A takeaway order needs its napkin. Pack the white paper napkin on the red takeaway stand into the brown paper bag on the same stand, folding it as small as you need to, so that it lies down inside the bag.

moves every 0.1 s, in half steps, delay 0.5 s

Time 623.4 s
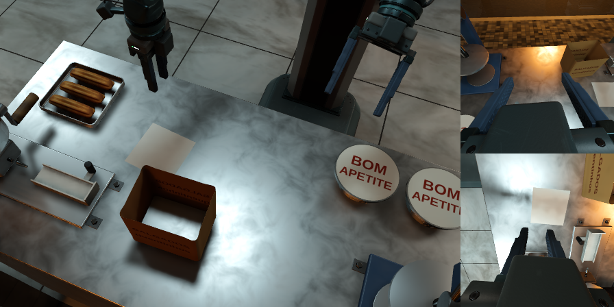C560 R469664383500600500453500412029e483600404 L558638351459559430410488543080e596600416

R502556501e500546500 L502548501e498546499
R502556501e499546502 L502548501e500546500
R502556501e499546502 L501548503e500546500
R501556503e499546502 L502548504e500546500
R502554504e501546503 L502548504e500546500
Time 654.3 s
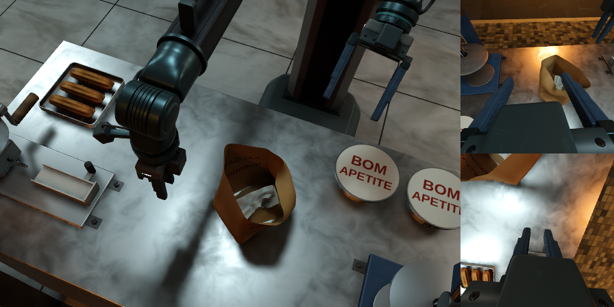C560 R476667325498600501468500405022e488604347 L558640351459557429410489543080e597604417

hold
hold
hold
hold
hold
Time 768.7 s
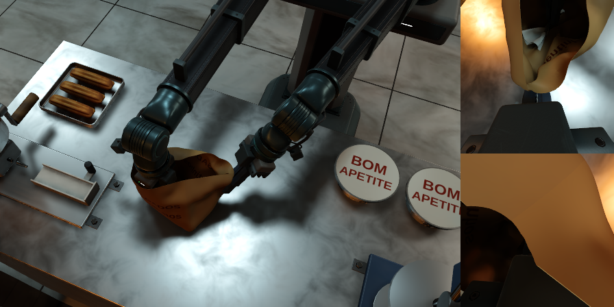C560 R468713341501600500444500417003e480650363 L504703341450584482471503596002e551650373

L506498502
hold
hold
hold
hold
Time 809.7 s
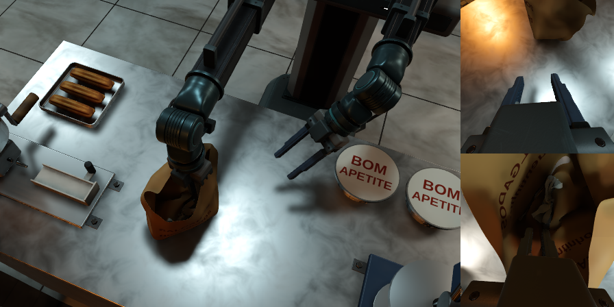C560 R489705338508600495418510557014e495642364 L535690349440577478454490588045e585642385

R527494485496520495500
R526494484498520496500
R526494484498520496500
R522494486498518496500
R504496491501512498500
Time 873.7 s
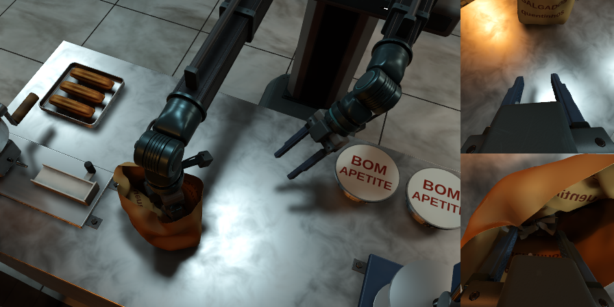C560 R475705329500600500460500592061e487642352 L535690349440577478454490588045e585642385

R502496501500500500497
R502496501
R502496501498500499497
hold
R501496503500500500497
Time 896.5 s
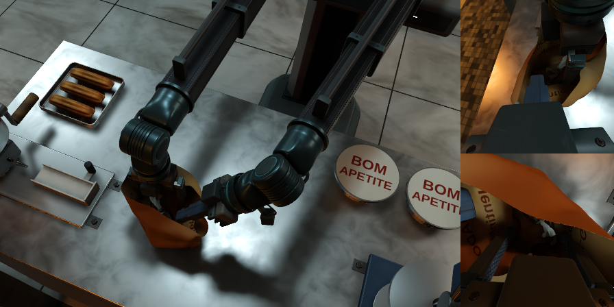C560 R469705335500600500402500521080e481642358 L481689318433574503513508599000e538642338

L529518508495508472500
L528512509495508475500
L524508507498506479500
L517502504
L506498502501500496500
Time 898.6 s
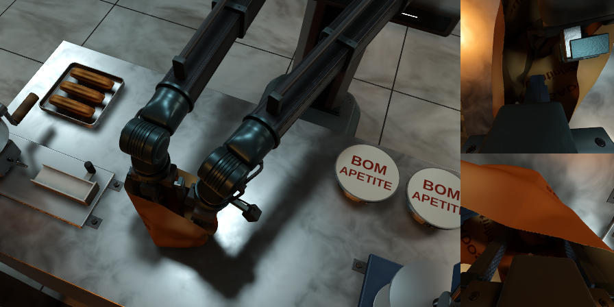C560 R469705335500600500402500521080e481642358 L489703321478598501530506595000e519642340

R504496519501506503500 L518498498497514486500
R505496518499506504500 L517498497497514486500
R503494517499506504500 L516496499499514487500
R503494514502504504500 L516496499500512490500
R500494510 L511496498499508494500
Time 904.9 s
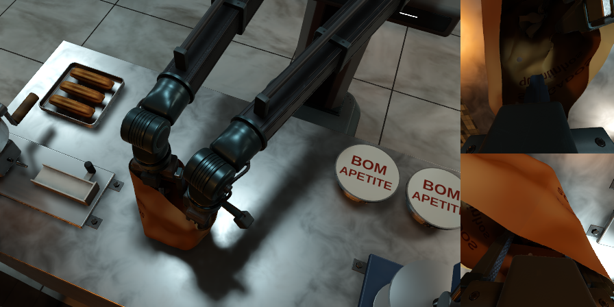C560 R469705340501600499403501523071e481642363 L492705320492600500547503588000e514642339

R502496501500500500497
hold
R502496501500500500497
hold
R502496501500500500497
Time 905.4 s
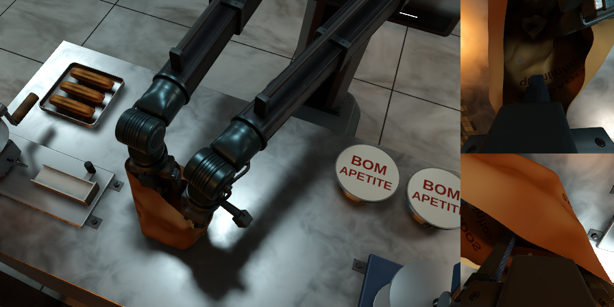C560 R469705339503600498402504521065e480642362 L490705320489599501545504589000e514642339

hold
R502496501500500500497
hold
R502496501499500502497
hold
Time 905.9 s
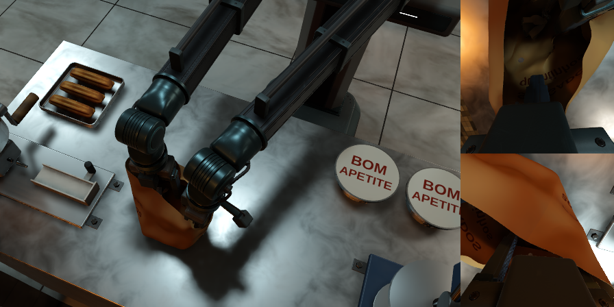C560 R469705339503600498402504521056e479642362 L490705320489599501545504589000e514642339

R502496501500500500497
hold
R502496501500500500497
hold
R502496501500500500497
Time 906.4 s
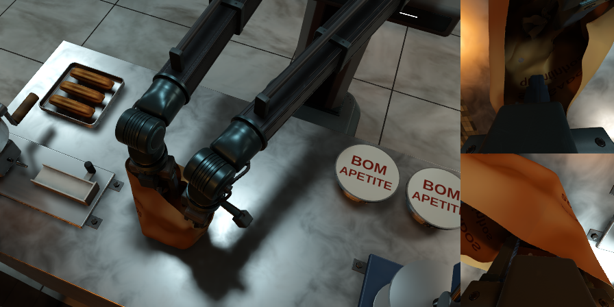C560 R469705339503600498402503521050e480642362 L490705320489599501545504589000e514642339

hold
R502496501500500500497
hold
R502496501500500500497
hold
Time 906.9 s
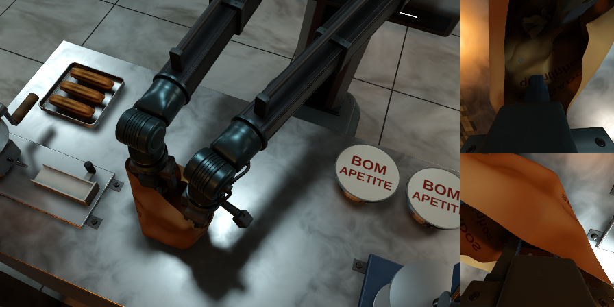C560 R469705339503600498402503521041e480642362 L490705320489599501545504589000e514642339

R502496501500500500497
hold
R501496503500500500497
hold
R502496501499500502497
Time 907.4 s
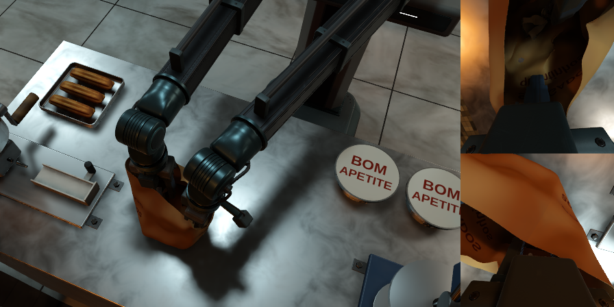C560 R469705339503600499402503521035e480642362 L490705320489599501545504589000e514642339

hold
R503496502500500500497
hold
R502496501500500500497
hold
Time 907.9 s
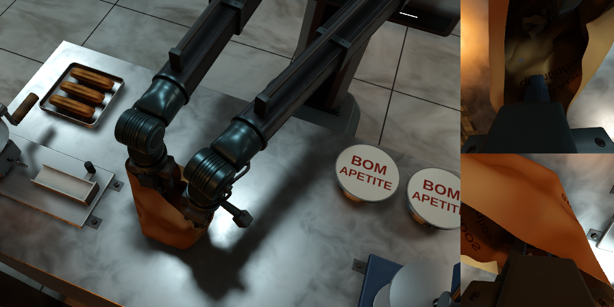C560 R469705339503600499402503521026e479642362 L490705320489599501545504589000e514642339

R502496501500500500497
hold
R502496501500500500497
hold
hold
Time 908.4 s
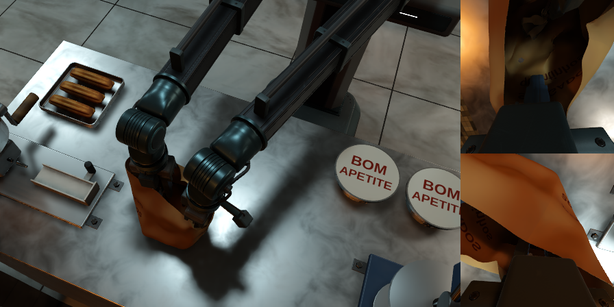C560 R469705339503600499402503521020e480642362 L490705320489599501545504589000e514642339

hold
hold
hold
R502496501500500500497
hold
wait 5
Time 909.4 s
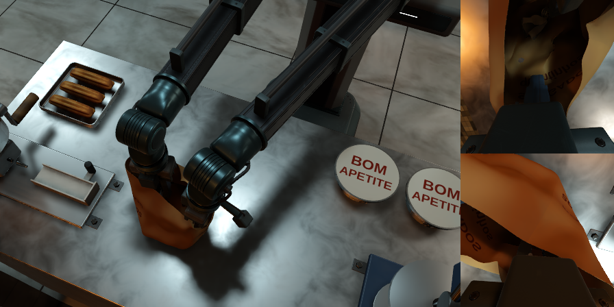C560 R469705339503600499402503521014e480642362 L490705320489599501545504589000e514642339

hold
hold
hold
hold
hold
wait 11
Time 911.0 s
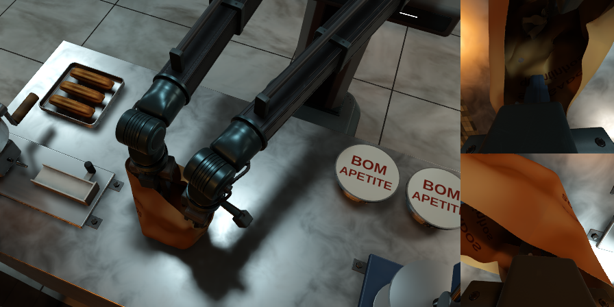C560 R469705339503600499402503521011e480642362 L490705320489599501545504589000e514642339

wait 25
R498496499500496500500 L504496501500498500500
R495496497497494501500 L506496502500496500500
R492496494497490501500 L508496503500492500500
R490496493497488501500 L509496504502488501500
R486496488497484501500 L513496506502486501500
R485496483497482501500 L514494507502484501500
R483494479497480501500 L515494510503482502500
R484494477496478499500 L514494512504482501500
R485494475496478499500 L511496515504482501500
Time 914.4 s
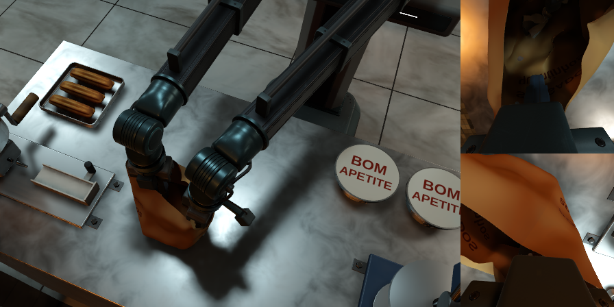C560 R467705338503600498401503516011e479642362 L491705321489599501541504591000e515642340

R488494475496478502500 L509496516503480499500
R492494473496478502500 L506494516502480501500
R497494473494478501500 L502494518503482502500
R498494472494478501500 L499494519504482501500
R500494471496478502500 L497496518503480499500
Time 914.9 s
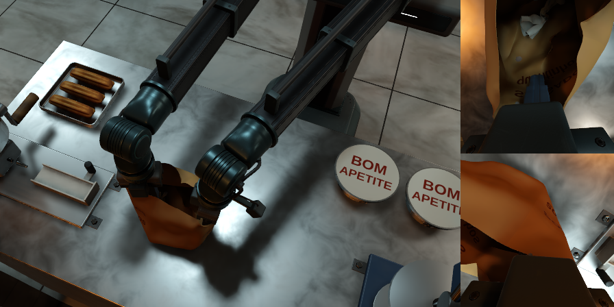C560 R463705333504600495400504498011e474642358 L494705323488599502527501596000e518642341

R502494470496478502500 L496496517503480499500
R502494472496478502500 L495494518503482502500
R504494473496480502500 L493494517503482502500
R506494477496482502500 L493494514503484499500
R506494480497484501500 L494496513503486499500
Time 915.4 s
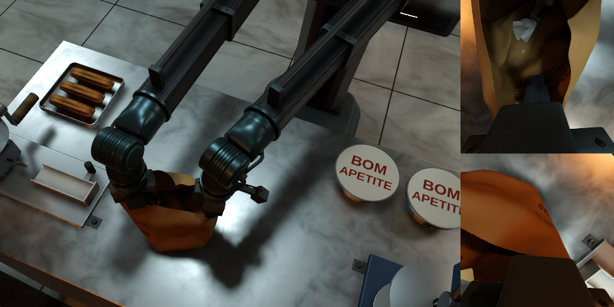C560 R461705325504600492403502478011e472642353 L495704327488599503509499600000e520642344

R506494485497486501500 L495496511502488501500
R504494488497488501500 L494496508502490501500
R505494493497492501500 L495494507502494501500
R502494497
L501494503500498500500
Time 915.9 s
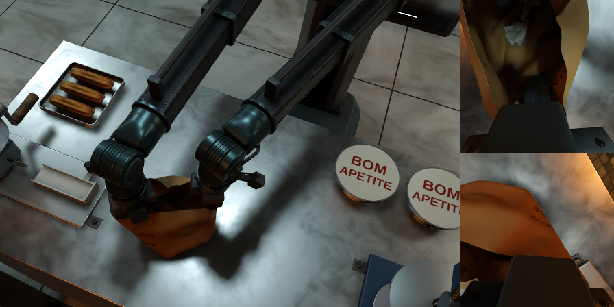C560 R462705318504599490408499460011e472642347 L493704331487599503493496600000e519642348

hold
hold
hold
hold
hold
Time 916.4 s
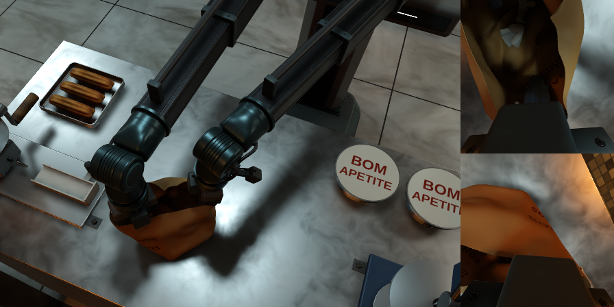C560 R462705315505599488412499453011e472642345 L492704332486599504487495599000e518642349

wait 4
R505496506504500501500 L499496497
R508496513506500502500 L497496493
R510496517507498500500 L495496489499502497500
R511496520507498500500 L496496488
R510496517507500500500 L495496489
R509496516507500500500 L497496491498500499500
R506494509504500501500
hold
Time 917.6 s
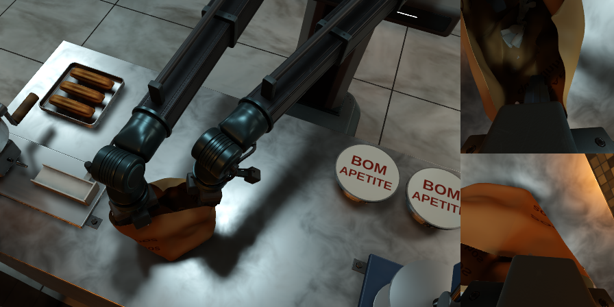C560 R463705316504599491411499454011e473642344 L491704331486599503486495599000e517642348

hold
hold
hold
hold
hold
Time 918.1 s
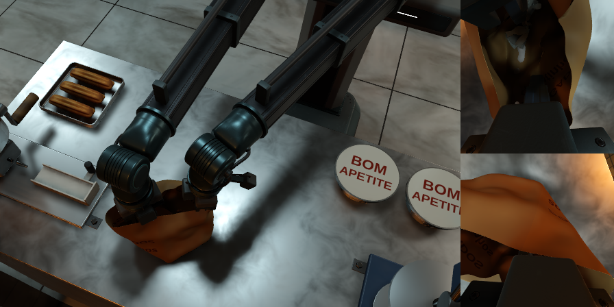C560 R464705320504600497412502453011e474642345 L490705329488599503487496599000e515642346

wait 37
L491492499499496509500
L481490496496492517500
L480484494493492524500
L481478492488496531500
L484472491486498534500
L487464494485498536500
L492458494482498536500
L498454496482498536500
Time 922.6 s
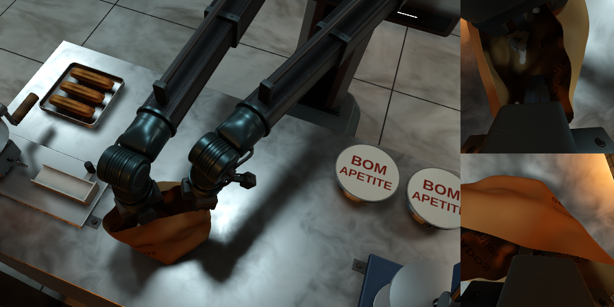C560 R465705320504600497412502453011e474642345 L487704328480598501484496599000e516642347

L507450500483498535500
L519444504483498535500
R502494501500508500500 L532440510485498536500
R503494502500516500500 L541436514487500537500
R503494502502526501500 L534434511488500535500
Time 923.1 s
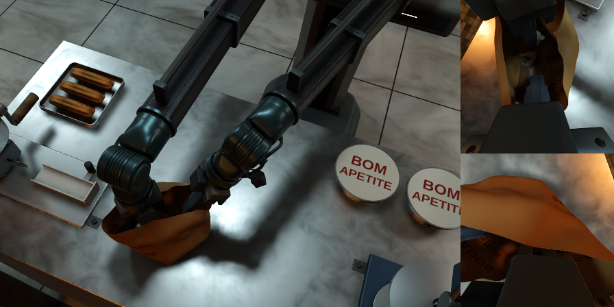C560 R465705320504600497412502453011e474642345 L483697326451586487481504598000e529642353

R503494502503532499500 L525438510488500531500
R502496504501536498500 L534456511492500522500
R502496504500536500500 L552476519
R505496503502536501500 L575488525499500504500
R505494503503536499500 L592492532
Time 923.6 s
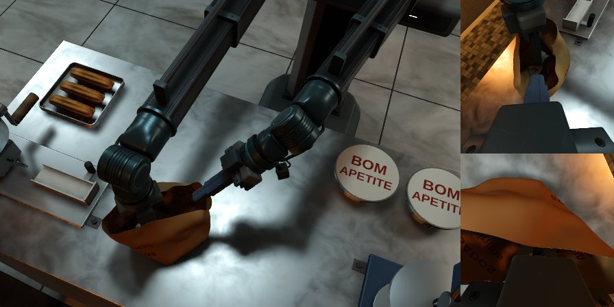C560 R465705320504600497408502460011e474642345 L490683327427564477478510597000e549642362

R505494503503536499500 L599496537
R504494505502536501500 L595496539
R505494503502536501500 L581496541
R505494503500536500500 L566496545
R505496503501536498500 L546498546
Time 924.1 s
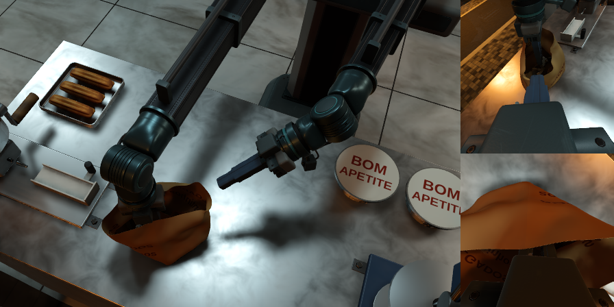C560 R465705320503600497400503492011e475642345 L503675332419553474476511596000e565642369

R504496505503536499500 L535500541
R504496505502536501500 L526508533503498495500
R504496505502536501500 L518520522510496490500
R504496505500536500500 L505530511510496485500
R503496502500536500500 L494534501509498480500
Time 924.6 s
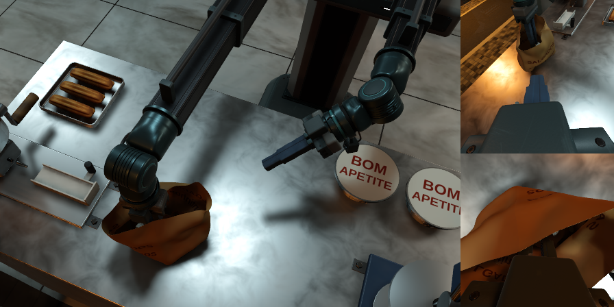C560 R466705321502600498403503525011e477642345 L525675342419553474476511596000e585642380

R503496502502536501500 L483534496506500480500
R505496503502536501500 L477530494506500480500
R504496505502538501500 L477526494507500483500
R504496505500538500500 L483520496505500486500
R505496503500536500500 L489514498504502488500
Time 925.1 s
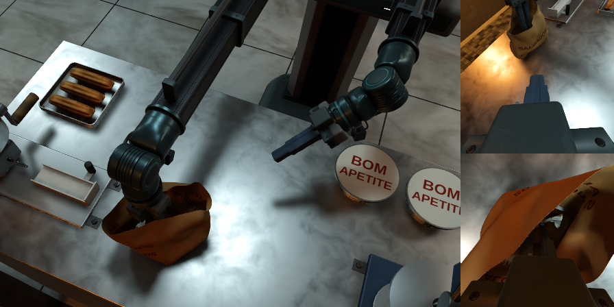C560 R467705322502600498417502555011e478642345 L529680348425561475475508596000e589642387

R507496505500536500500 L493512500502500489500
R505496503502536501500 L496508499503500492500
R504496505502534501540 L497504501501500496500
R505496503502528501540
R505496503500520500540 L501498503500500500500
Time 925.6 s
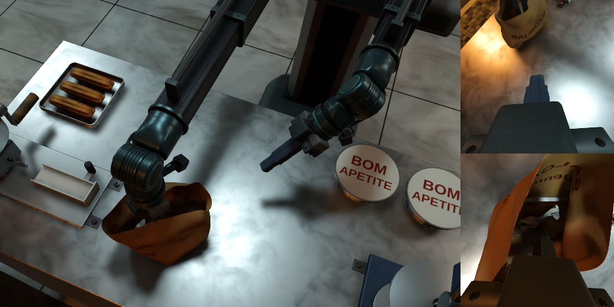C560 R468705322501600499440501580011e479642346 L524688346435573479476507597000e578642382

R503496502500512500540
R502496504500504500540
R503496502500500500536
hold
hold
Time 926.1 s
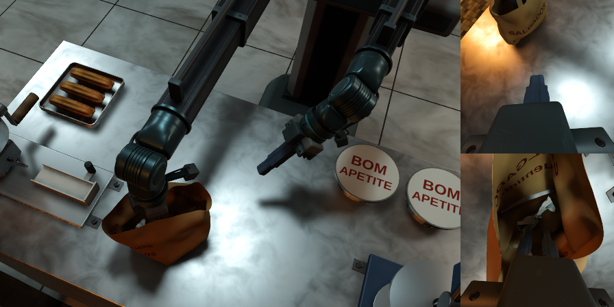C560 R469705323500600500466500594022e480642346 L523690346439576480477507597000e575642380

hold
hold
hold
hold
hold
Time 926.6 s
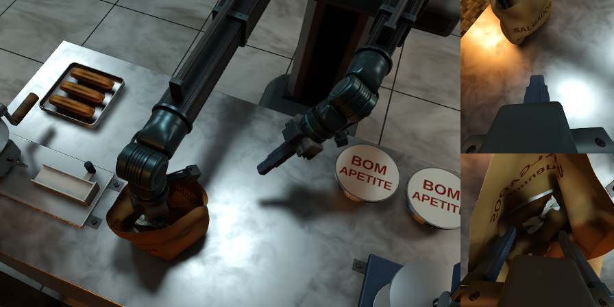C560 R469705323500600500469500595078e481642346 L523690346439577480477506597000e575642380

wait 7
R502496501499496502500
R504496501499490502500
R507496500500484500500
R510496500500480500500
R513496499500476500500
R513496499500474500500
R512496501500474500500
R510496500500474500500
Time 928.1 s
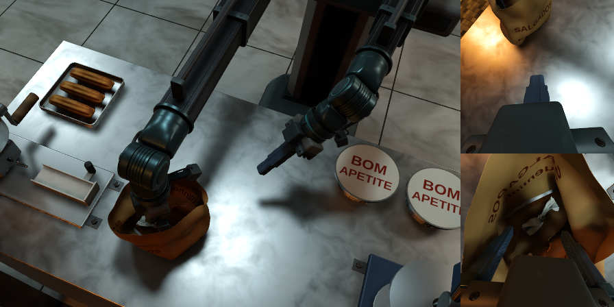C560 R470705323500600500465500594080e481642346 L523690346439576480477506597000e575642380

R511496498500472500500
R511496498500472500500
R512496501500474500500
R512496501500478500500
R510496500499484502500
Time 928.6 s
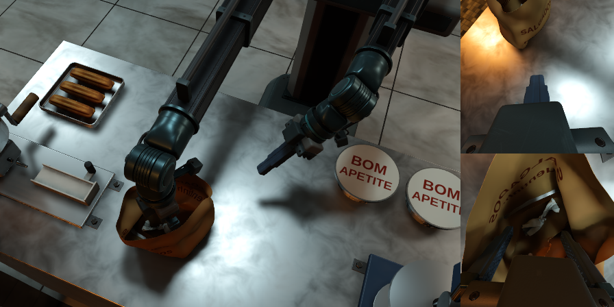C560 R473705323500600500445500583080e484642346 L523690346439577480477506597000e575642380

R506496499499488502500
hold
R502496501
hold
R502496501500500500490
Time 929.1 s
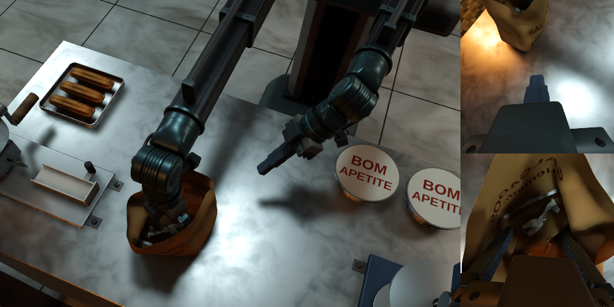C560 R475705322500600500427500568080e486642345 L523690346439576480477506597000e575642380

R501496503500500500490
R501496503500500500490
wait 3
R502496501500500500490
R502496501500500500490
R502496501500500500490
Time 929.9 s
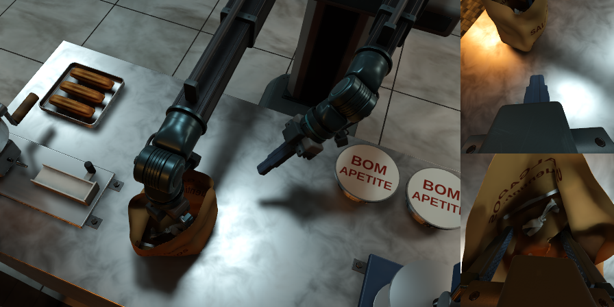C560 R476705322499600500425500566080e487642345 L523690346439576480477506597000e575642380

hold
hold
R502496501500500500490
R502496501500500500490
R501496503500500500490
hold
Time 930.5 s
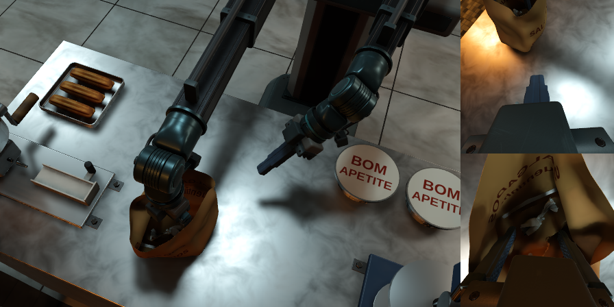C560 R476705322499600500425500566069e487642345 L523690346439576480477506597000e575642380

R501496503500500500490
R502496501500500500490
R502496501500500500490
R502496501500500500490
hold
R500496500500500500490
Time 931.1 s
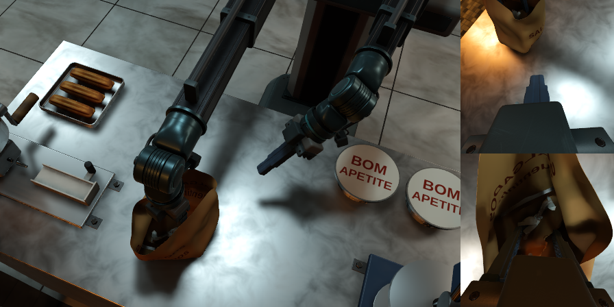C560 R476705322499600500425500566050e487642345 L523690346439576480477506597000e575642380

R500496500500500500490
R501496503500500500489
hold
hold
hold
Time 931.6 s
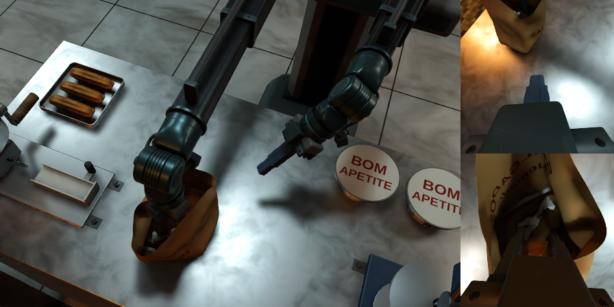C560 R476705322500600500425500566033e487642345 L523690346439576480477506597000e575642380

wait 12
R502490501e500494500 L502490501e498494499
R502478501e500482500 L502478501e498482499
R502464501e500468500 L501464503e498468499
R502450501e500460500 L501452503e500460500
R502440501e500454500 L501442503e503454499
R501434503e500454500 L502436501e504454501
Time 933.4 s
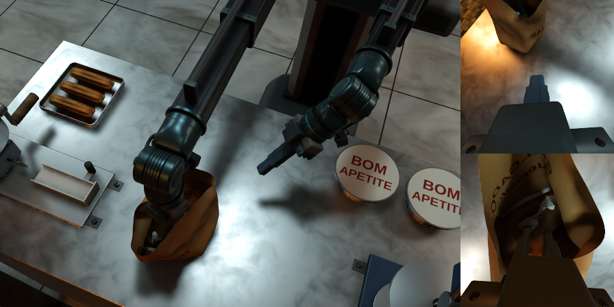C560 R476705322500600500425500566021e487642345 L523690346439576480477506597000e575642380

R501438503e500454500 L502442501e503454499
R499436502e500454500 L502444501e499454497
R500438500e500454500 L500446500e498454499
R502436501e500454500 L502444501e501454498
R502436501e502454501 L501442503e500454500
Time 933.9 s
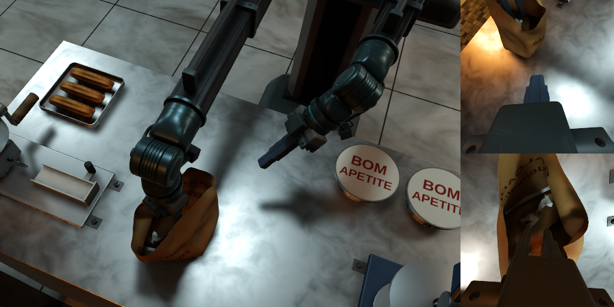C560 R476697322500600500425500566021e487634345 L523681346438576480477506597000e575634381

R502438501e500454500 L501446503e500454500
R501436503e500454500 L501444503e498454499
R501436503e502454501 L502444501e501454498
R501438503e500454500 L502444501e501454498
R502440501e500454500 L502448501e497454498
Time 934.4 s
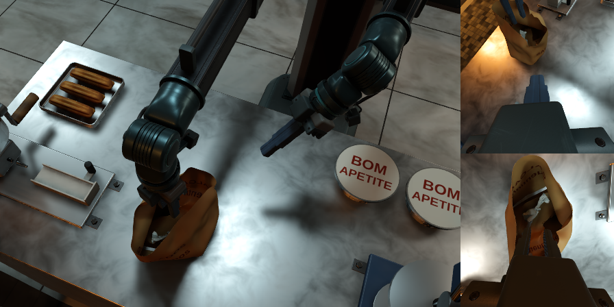C560 R476684322500600500425499566021e487621345 L523668346437575480477507597000e575621380

R502450501e500454500 L501456503e493454495
R502464501e500468500 L501470503e493468495
R501482503e500486500 Le497486498
hold
hold
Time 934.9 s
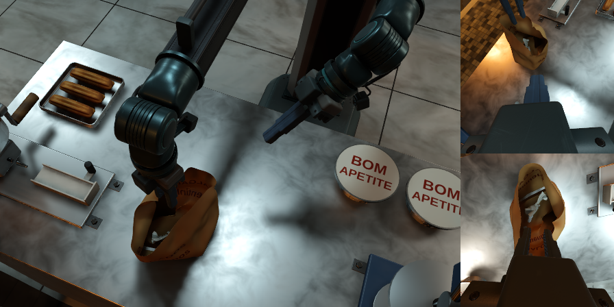C560 R476672322500600500425499566021e487609345 L523656346437575480477507597000e575609381

hold
hold
R502494501
hold
hold
